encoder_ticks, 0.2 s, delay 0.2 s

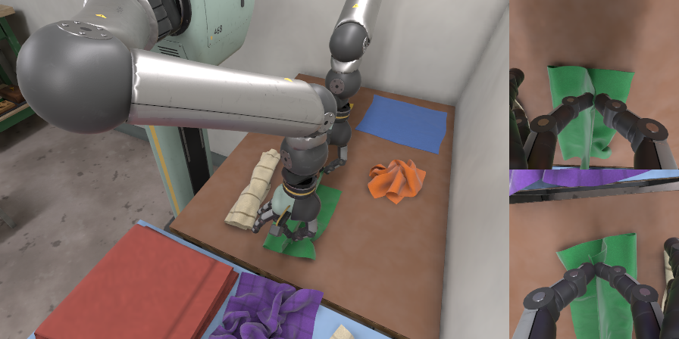R joints 108 56 -125 117 -68 -1 -32, 445 -309 875, -1 -1 -100, -100 0 1, 0, tips 0 -7 146, 23 77 145, 0 6 148, -23 87 141. L joints 100 3 -114 100 -57 4 7, 444 -80 874, 1 -14 -99, 100 0 1, 0, tips 0 9 145, 23 -77 145, 0 -7 148, -23 -84 143. Torso joints 733. Base. Camera 547 -670 1429, -33 63 -70, 89 45 -2
3271,2685,623,3381,1277,2042,1686,0,0,-7,146,23,77,145,0,6,148,-23,87,141,3187,2077,750,3182,1395,2099,2124,0,0,9,145,23,-77,145,0,-7,148,-23,-84,143,733,0,0,2048

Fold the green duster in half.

3207,2650,648,3298,1298,2035,1646,0,0,6,140,23,77,146,0,-13,137,-23,87,141,3156,2065,722,3108,1418,2105,2069,0,0,-4,139,23,-77,145,0,16,135,-23,-88,139,732,0,0,2048
